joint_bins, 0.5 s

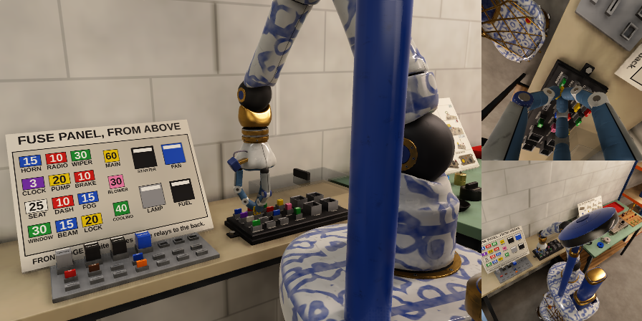R joints -33 17 -11 128 6 36 6, 382 135 86, 0 0 -100, 98 20 0, 2, tips 0 -11 146, 6 4 144, -6 5 144. Torso joints 525. Base. Camera -384 394 376, 94 -27 -22, -29 -96 -3

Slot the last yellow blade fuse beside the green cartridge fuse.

164 138 123 131 137 116 79 0 128 128 128 129 128 129 127 128 128 127 128 128 128
